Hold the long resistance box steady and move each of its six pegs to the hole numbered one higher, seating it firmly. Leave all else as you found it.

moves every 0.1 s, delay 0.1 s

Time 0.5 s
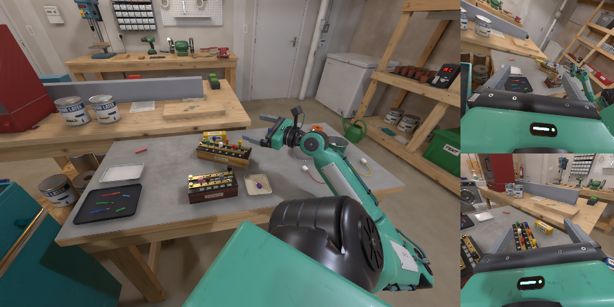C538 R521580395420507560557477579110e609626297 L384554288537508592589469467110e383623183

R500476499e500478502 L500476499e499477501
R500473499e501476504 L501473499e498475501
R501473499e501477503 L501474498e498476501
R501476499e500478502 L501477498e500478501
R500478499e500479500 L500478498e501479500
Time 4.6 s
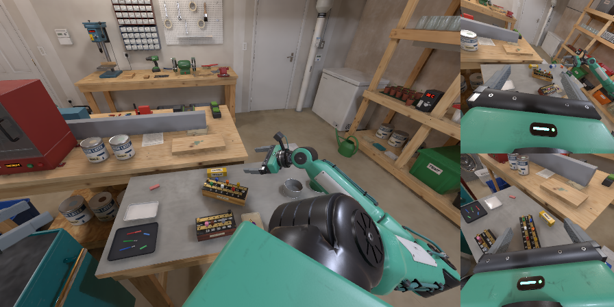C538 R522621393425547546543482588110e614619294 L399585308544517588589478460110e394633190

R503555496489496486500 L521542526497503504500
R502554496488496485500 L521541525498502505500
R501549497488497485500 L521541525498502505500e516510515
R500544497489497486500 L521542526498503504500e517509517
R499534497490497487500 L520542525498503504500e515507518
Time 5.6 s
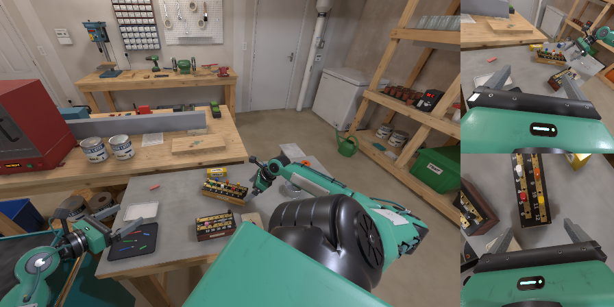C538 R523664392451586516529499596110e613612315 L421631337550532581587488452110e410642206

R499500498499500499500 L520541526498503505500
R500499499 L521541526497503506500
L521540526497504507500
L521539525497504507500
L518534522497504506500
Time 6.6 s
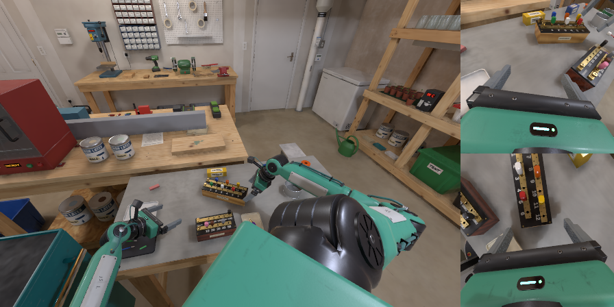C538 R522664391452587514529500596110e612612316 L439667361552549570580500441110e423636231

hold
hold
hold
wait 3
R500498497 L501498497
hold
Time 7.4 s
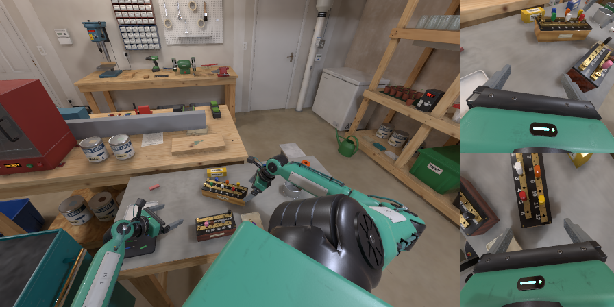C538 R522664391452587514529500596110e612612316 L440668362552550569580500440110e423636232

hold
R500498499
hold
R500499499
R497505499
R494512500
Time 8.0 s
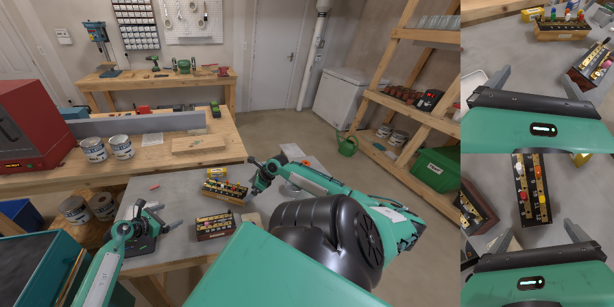C538 R522664391452587514529500596110e612612316 L440667362552550569580500440110e422636231

R492519501e493505507
R490523501e492507507
R490521501e492508507
R492516501e493507505
R496510500 L500498498
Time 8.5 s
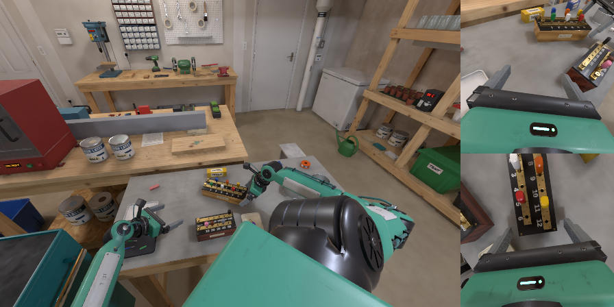C538 R518674392452587514529500596110e609615319 L440667362552550569580500440110e422636231

R498505499
R499501499
hold
R500499499
R500499499500501500460
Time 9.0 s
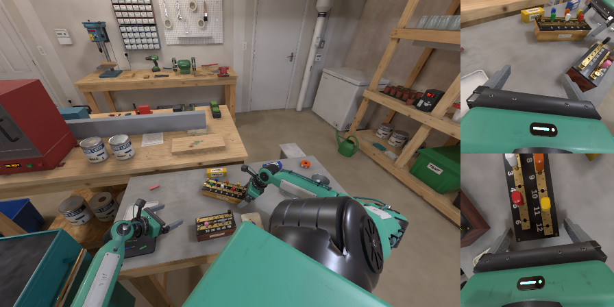C538 R516678393452587514529500596110e607616320 L440667362552550569580500440110e422636231

R500499499500501500460
R500499498500500500460
hold
hold
R498499500501496500500
R495498501501492500500
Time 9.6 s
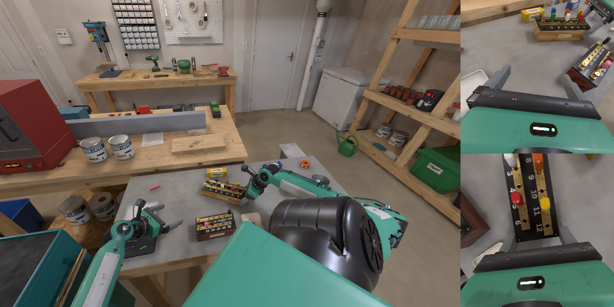C538 R516678393452587514528500596075e607616320 L440667362552550569580500440110e422636231

R489499504500487500500 L500499499
R485499507500484500500
R483499508501482500500
R483499507501483500500
R482499507501483499500
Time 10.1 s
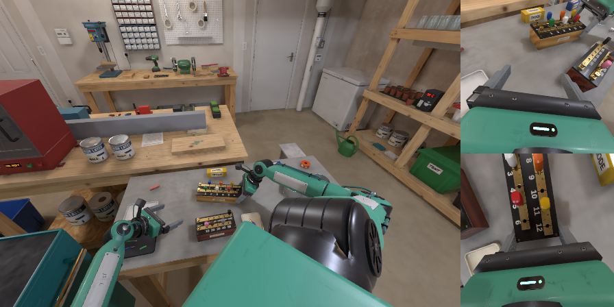C538 R508678396449586499500501600075e601614332 L440667362552550569580500440110e422636232

R481498507501483499500
R480498508501482499500
R480498507501483499500
R479498507501483499500
R478498506501483499500
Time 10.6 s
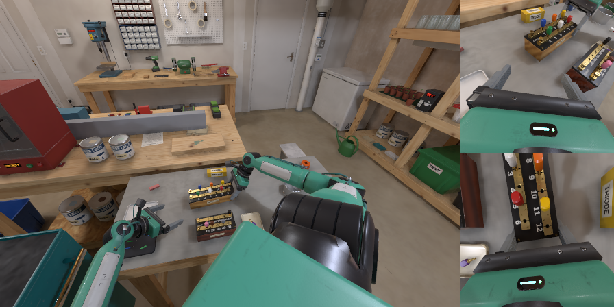C538 R497678400452586483467500594075e589613345 L440667362552550569580500440110e422636231

R477498506501482499500
R476498505501482499500
R475498505501483499500
R475498504501483499500
R474498504501483499500
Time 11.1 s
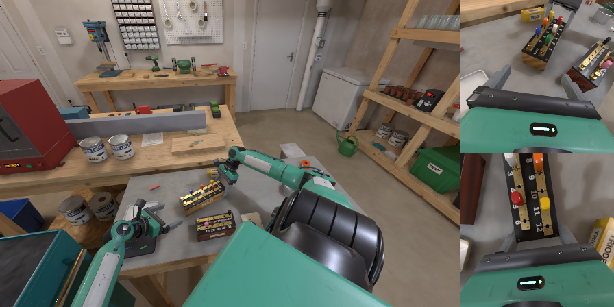C538 R486678403459586470440500580075e575616353 L440667361552550569580500440110e423636231

R473498503501483500500
R476498502501486500500
R481498501501489500500
R488498500501493500500
R494498499501496500535
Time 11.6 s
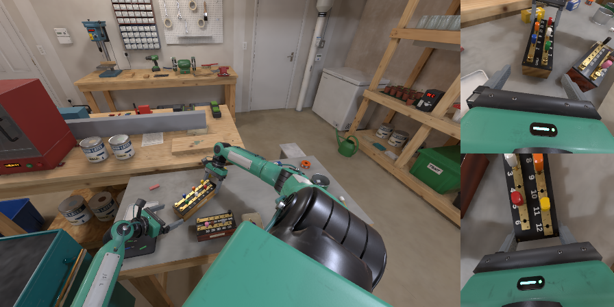C538 R474678405469586460421500561075e555618360 L440667361552550569580500440110e423636231

R498498498
hold
hold
hold
hold
Le495496502
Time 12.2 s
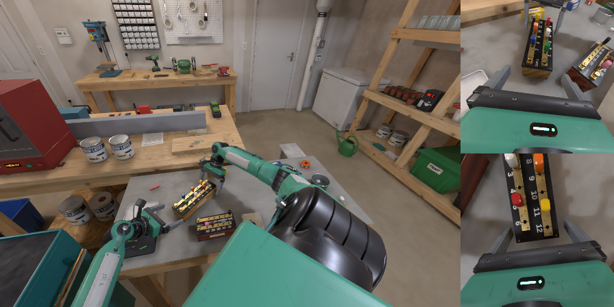C538 R473678405470586460420500560110e554618360 L440667361552550569580500440110e423636231

Le485490502
Le477485502
Le475482502
L500499498e476481504
Le478480505
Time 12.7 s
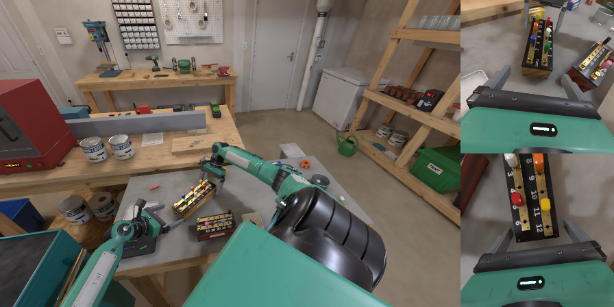C538 R473678405470587460420500560110e554618360 L440667362552550570580500440110e414631231

Le481479506
R501492500500502500500 L502501500e489483508
R504480504500504500500 L505506504500501500500e503492511
R505472506500508500500 L509511509
R503472505500514500500 L513514514
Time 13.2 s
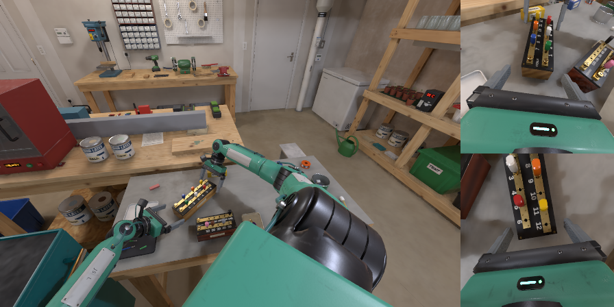C538 R474671407468587462424500565110e557616361 L442670364552550569580500440110e409623235

R500475503500518500500 L513516515
R498477501500519500500 L512513512
R497479500500519500500 L508509508
R495481498500519501500 L505506505
R495483497500519501488e513496497 L503503502500500500460
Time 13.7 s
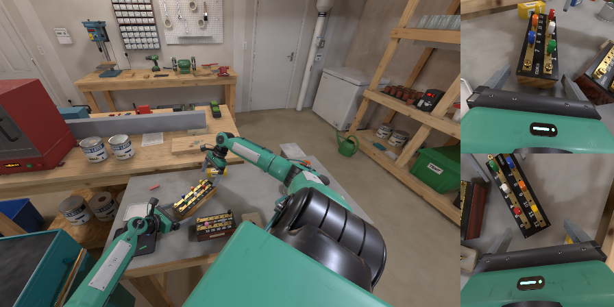C538 R473661408458587473447500585110e564614360 L447676370553550569580500440110e418624242

R495485497500519500500e512495498 L502500500500500500460
R494487496500519500480 L501498499500500501460
R493488496501519501500 L500498498500500501477
R493490495500519501488
R493491495500519500500
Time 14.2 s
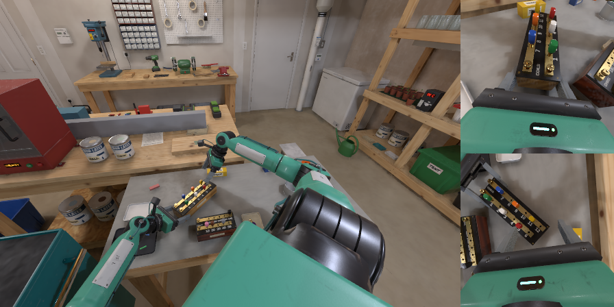C538 R469654407450586491483500599074e573612358 L447677371552550569580500440075e420623243

R493493494500519500487
R493494494500519500500
R494496494500519501488
R494497495501519501500
R495498495501519500488e494515492
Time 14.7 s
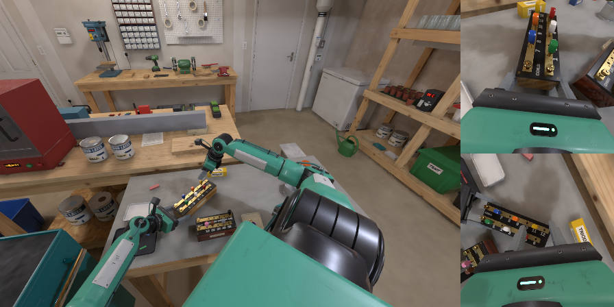C538 R466652405450586507514500599049e574613356 L447677371552550569580500440075e420623243

R495499495500518500500e478540479
R496501496500517500488e458566461
R497503497500518500500e442572451
R498503497500518500500e438559452
R499503497500517500500e445541459
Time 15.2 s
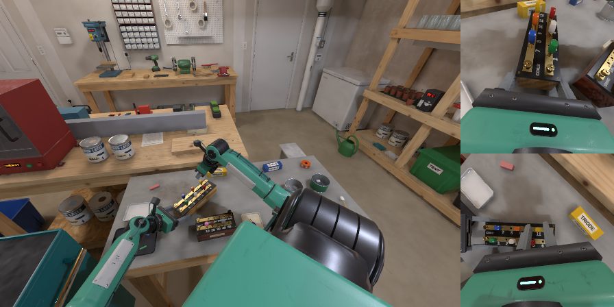C538 R464653404456586524549500587025e554642336 L447677371552550569580499440075e420623243

R500502498500514499500e456526470
R501502499500508499500e472514483
R501500499500503499500
hold
R500499498501501500500
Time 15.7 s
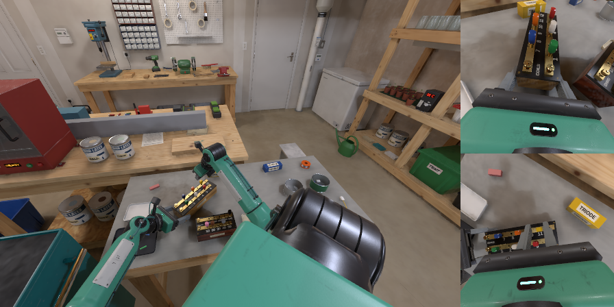C538 R464654404460587530560500580025e542649327 L447677371552550569580499440075e420623244

R500499498
hold
hold
R500504499500499500500e494502496
R500510499e491505492
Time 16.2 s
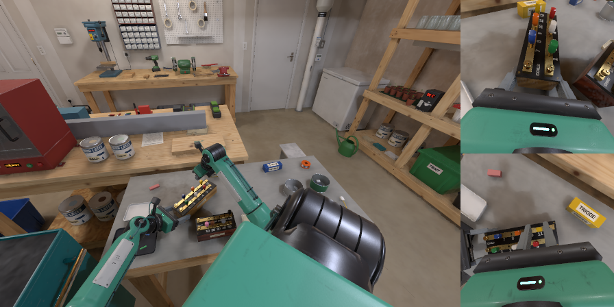C538 R464654404460586531561500580025e542650327 L447677371552550569580499440075e420623244

R499511498e490506490
R500509498e490505491
R500509499e490504491
R500511499e490505490
R500509498e489504491
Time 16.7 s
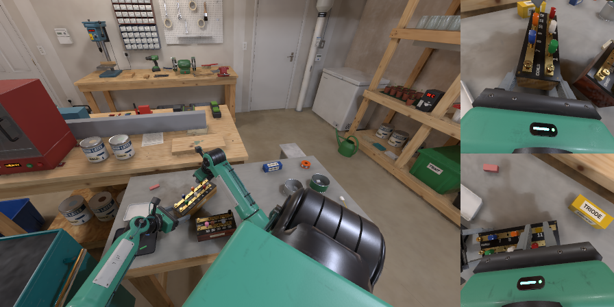C538 R464661404460586530560500580025e537653321 L447677371552550569580499440075e420623244

R500506498e490503493
Re493501497
hold
hold
hold
R500499498500500500475
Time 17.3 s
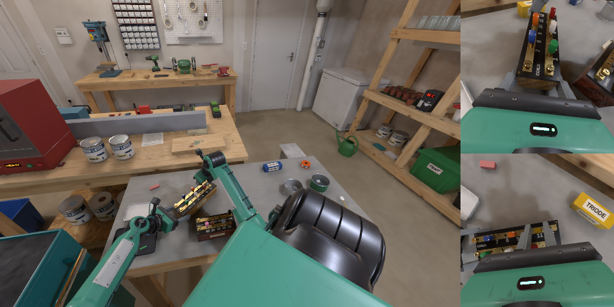C538 R464663404460586530560500580025e534654318 L447677371552550569580499440075e420623244

hold
R500499498
R500499498
R500498498500499500500
R500497498500495500500e493500500
R500494498500492500500e487500500
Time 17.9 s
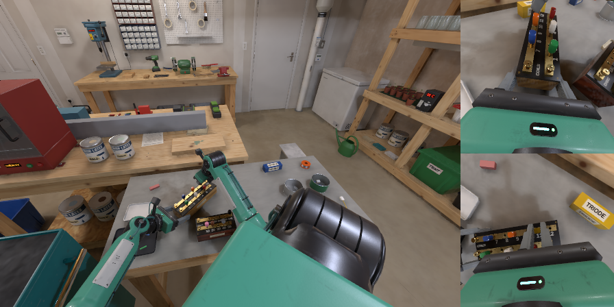C538 R464663404460586530559500581014e534654318 L447677371552550569580499440075e420623244

R500491498500493500500e489499502
R500488499
R504489503500501500500e492498504
R507492507500504500500e488499502
R509497510500506500500e485500499
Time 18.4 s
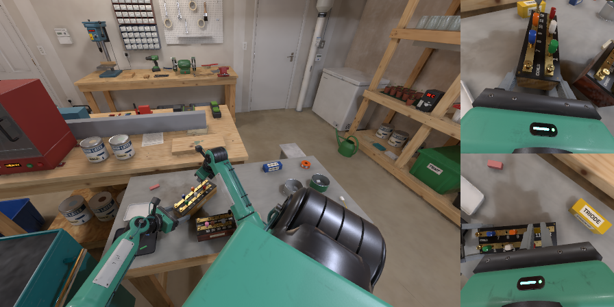C538 R465659406458586527555500584014e529654319 L447677371553550569580499440075e420623244

R510500511500506500500e489500500
R508500508501504500500
R504500503
R502500500
hold
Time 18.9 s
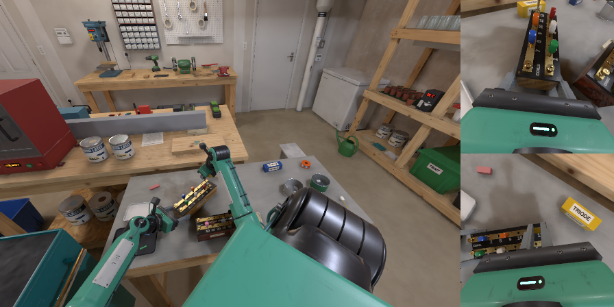C538 R468659409459586530560500580014e526654319 L447677371553550569580499440075e420623244

hold
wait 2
R500501499
R501504499
R501507498
R500508498
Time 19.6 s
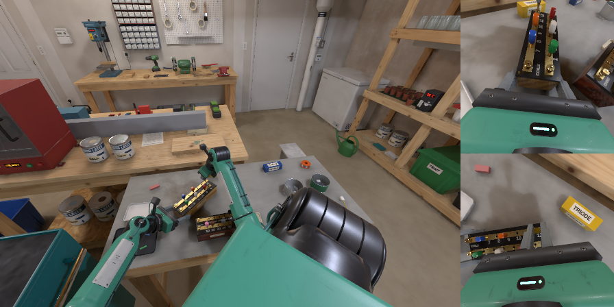C538 R468661410460586530560500580014e527654318 L447677371553550569580499439075e420623244

R500510499
R500511498
R500511498
hold
hold
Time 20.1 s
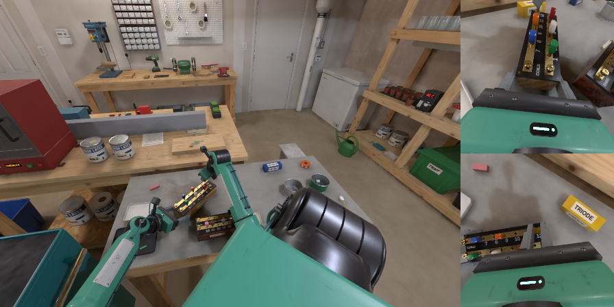C538 R468663410459585531560499580014e527655317 L447677372552550569580499440075e420623245

R500504499
R500499498
R500498498
R500497498
hold
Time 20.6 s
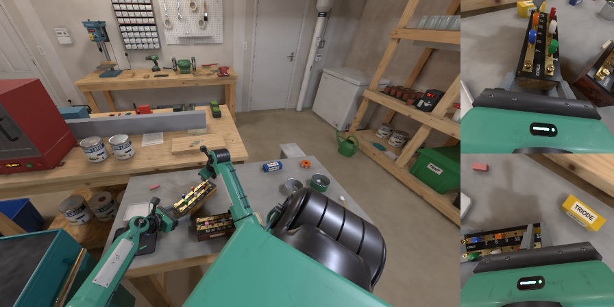C538 R468663410459586531560500580014e527654317 L447677371553550569580499440075e420623244

hold
hold
R500497498499500500511
hold
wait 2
R501496499
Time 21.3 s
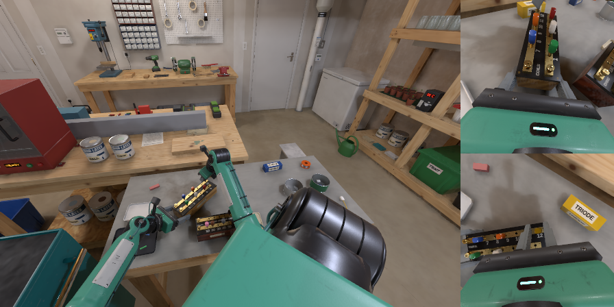C538 R468663410459586530560500580025e526654317 L448677371553550569580499440075e420623244

R501490499
R501484494
R501480485500500499500e501500500
R501485475e503503493
R502493470e504506484
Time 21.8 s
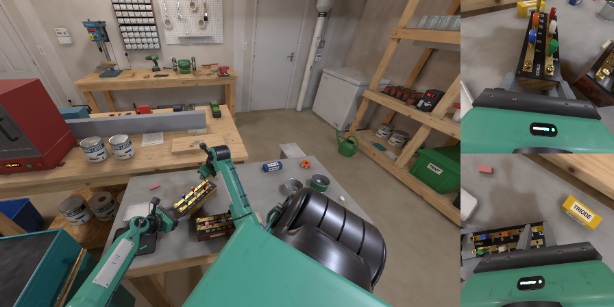C538 R468657407460587530560500580025e526654318 L448677371553550569580499439075e420623244

R502502472e499507479
R501508480e490506478
R500512489500500499500e487504482
R500513495
R501511498
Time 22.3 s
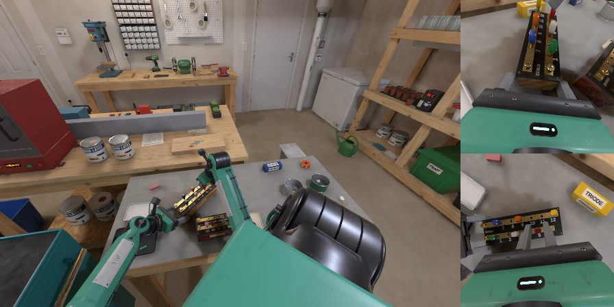C538 R469659396460587530560500580025e524657307 L447677371553550569580499440075e420623244

R501508499 L500498499501500501500
R500504498
R500501498
hold
hold
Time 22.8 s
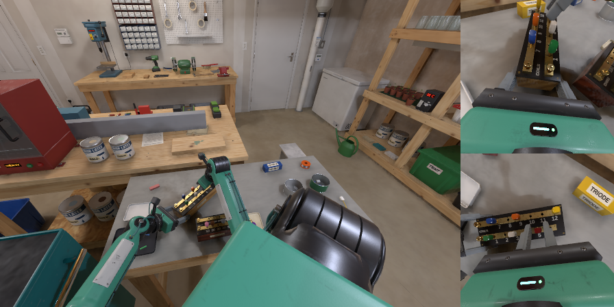C538 R469663396461587530560500580025e525658305 L447677371553550569580499439075e421623244

R500498499500500500475
hold
hold
R500499498
R500498498500498500500
R500496498500494500500
